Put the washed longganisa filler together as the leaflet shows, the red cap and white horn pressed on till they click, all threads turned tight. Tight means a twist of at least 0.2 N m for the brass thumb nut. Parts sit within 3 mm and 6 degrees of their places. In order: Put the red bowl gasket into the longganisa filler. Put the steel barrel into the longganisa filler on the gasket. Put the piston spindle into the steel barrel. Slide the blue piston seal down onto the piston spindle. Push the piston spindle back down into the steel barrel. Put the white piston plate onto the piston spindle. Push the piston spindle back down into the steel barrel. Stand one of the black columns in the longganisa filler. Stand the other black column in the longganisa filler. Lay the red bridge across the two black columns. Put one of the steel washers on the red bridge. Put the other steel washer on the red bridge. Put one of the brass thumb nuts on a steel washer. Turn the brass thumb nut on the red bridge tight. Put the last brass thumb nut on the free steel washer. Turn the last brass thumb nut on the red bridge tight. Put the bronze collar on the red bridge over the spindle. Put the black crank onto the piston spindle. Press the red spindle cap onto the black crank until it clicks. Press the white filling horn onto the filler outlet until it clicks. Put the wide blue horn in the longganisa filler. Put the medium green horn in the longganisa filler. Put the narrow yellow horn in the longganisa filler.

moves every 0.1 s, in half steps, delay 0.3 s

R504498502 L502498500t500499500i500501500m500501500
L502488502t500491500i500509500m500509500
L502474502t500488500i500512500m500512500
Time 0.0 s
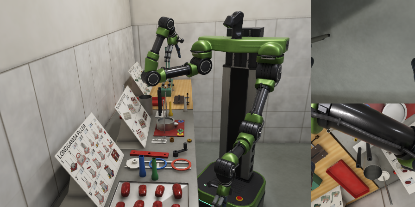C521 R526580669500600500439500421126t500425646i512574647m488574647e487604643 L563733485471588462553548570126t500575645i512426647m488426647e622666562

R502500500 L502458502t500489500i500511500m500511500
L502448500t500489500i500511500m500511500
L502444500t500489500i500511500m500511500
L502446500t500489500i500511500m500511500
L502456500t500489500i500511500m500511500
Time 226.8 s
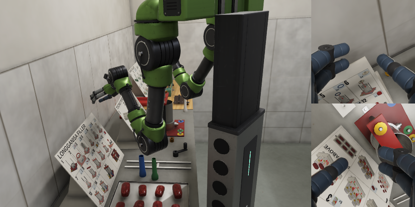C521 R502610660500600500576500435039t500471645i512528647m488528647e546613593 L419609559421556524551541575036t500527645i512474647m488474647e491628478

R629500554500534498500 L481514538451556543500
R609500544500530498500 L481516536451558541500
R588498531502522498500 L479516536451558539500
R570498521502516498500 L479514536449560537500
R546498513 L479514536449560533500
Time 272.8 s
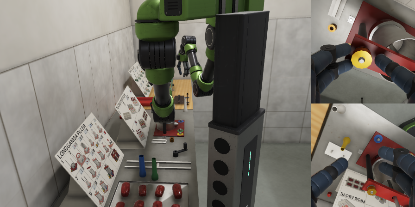C521 R542610677500600500548500412039t500471645i512528647m488528647e563613599 L505633613500600500476500597030t500524645i512476647m488477646e504613518

L500498496500412500500
L500498496500400500500
L500498496500396502500
L498498498500398502500t500496500i500504500m500504500
L500496498502426502500t500495500i500505500m500505500
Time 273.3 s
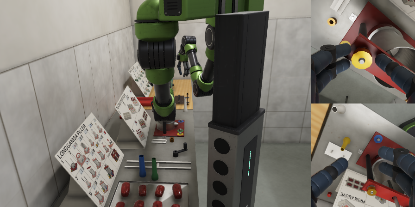C521 R542610677500600500547500412039t500471645i512528647m488528647e563613599 L505633613501600499446501584032t500525645i512476647m488476647e506611520

L500496498502456502500t500495500m500505500
Lt500495500i500505500m500505500
L500498496t500495500i500505500m500505500
Lt500501500i500505500m500505500
Lt500501500i500499500m500505500
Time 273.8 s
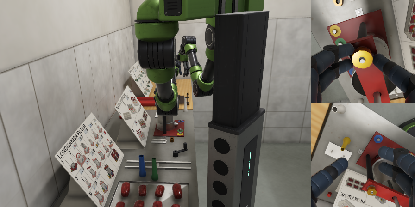C521 R542610677500600500548500412039t500471645i512528647m488528647e563613599 L505633614500600500412500547023t500521645i512480647m488480647e509607524

Lt500489496i500507497m500507497
Lt500478491i500514494m500513494
Lt500475489i500518493m500516493
L500498496500506500500t500479491i500515494m500514494
L500498494500532500500t500478490i500518493m500516493
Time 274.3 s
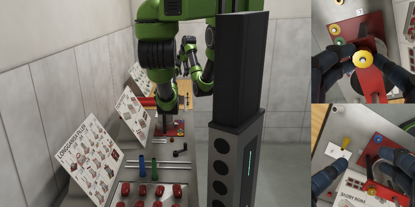C521 R542610677500600500547500412039t500471645i512528647m488528647e563613599 L505633613500600500410500544020t500520646i512482647m488485647e509607525

L500498494500564500500t500476488i500520492m500517492
L500498496500588500500t500475487m500518492
L500498496500602500500i500521492m500517493
L500498496500606500500i500522491m500515494
L500496494502604500500t500476489
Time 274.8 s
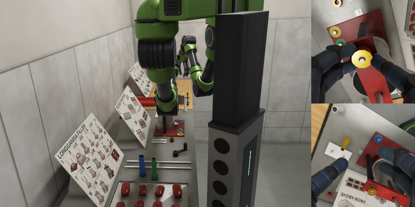C521 R542610677500600500548500412039t500471645i512528647m488528647e563613599 L505633614500600500417500556016t500517645i512483646m488486646e509608523

L498496494502576500500
L498496494502546500500
L494496494502520500500i500524489m500510495
Li500525489m500508496
hold
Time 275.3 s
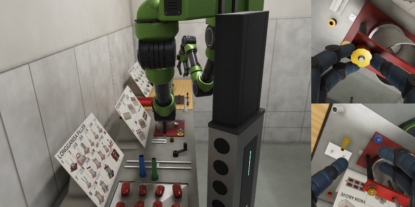C521 R542611677500600500547499412039t500471645i512528647m488528647e563613599 L506633614500600499468501595013t500516644i512481647m488491645e505612518

hold
L496498496
L500498498t500483492i500520492m500505497
L502498498t500494498i500507498m500502499
Lt500501500i500499500m500499500
Lt500502500i500498500m500498500
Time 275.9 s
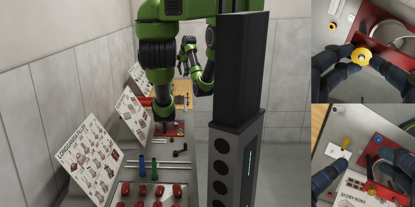C521 R542610677500600500547500412039t500471645i512528647m488528647e563613599 L506633614500600500476500597011t500515644i512481647m488492644e504613518

Lt500503500i500498500m500497500
Lt500504500i500497500m500496500
Lt500510500i500493499m500485501
Lt500508501m500482502
Li500497500
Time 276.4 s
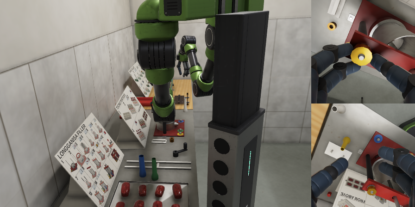C521 R542610677500600500548500412039t500471645i512528647m488528647e563613599 L506633614500600500476500597017t500518644i512478647m488490645e504613518

Lm500494501
L500496496i500501500
L500482496m500501500
L500462496i500501500m500501500
L500434498
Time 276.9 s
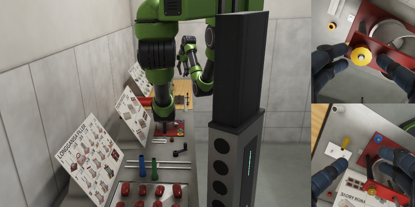C521 R542610677500600500548500412039t500471645i512528647m488528647e563613599 L506633614500600500476500597037t500526645i512473647m488473646e504613518

L498416498
L496410496
L494416494
L494426494
L494438494
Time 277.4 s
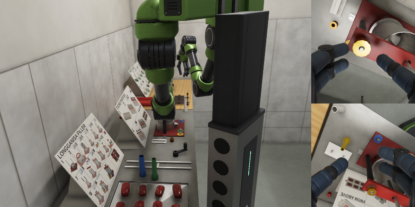C521 R542610677500600500547500412039t500471645i512528647m488528647e563613599 L506625614500600500476500597036t500527645i512474647m488474646e505611521

L496458494
hold
L498490496
hold
hold
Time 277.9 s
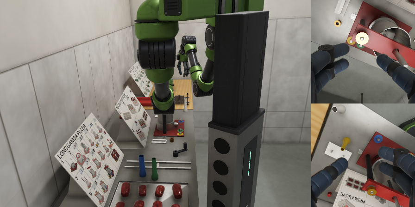C521 R542610677500600500548500412039t500471645i512528647m488528647e563613599 L505612614500600500476500597036t500527645i512474647m488474646e505606526

hold
hold
B499497503
B496493509
L502498498 B493487516
B490482522
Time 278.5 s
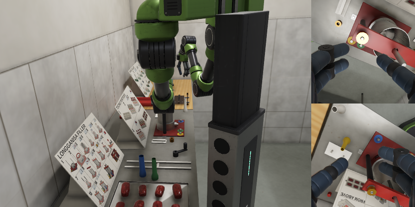C521 R542610677500600500548500412039t500471645i512528647m488528647e563613600 L505611613500600500476500597036t500527645i512474647m488474646e505606527

B488476529
B485471535
B483465541
B481461546
B479457552
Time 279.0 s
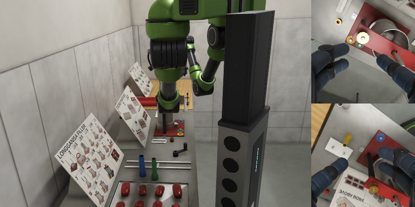C521 R537610679500600500554500416039t500471645i512528647m488528647e564613603 L505610613500600500469500595036t500527645i512474647m488474646e510606527

B477453557
B475448561
B474445565
B473442569
B472439572
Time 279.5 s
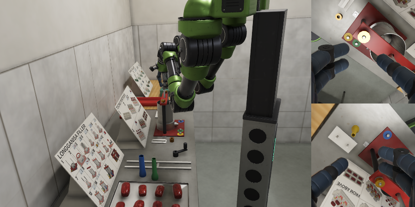C521 R525610684500600500569500427039t500471645i512528647m488528647e566613613 L506611613500600500452500588036t500527645i512474647m488474646e526606529

B471437574
B471436576
B471435578
B470434579
B469434578
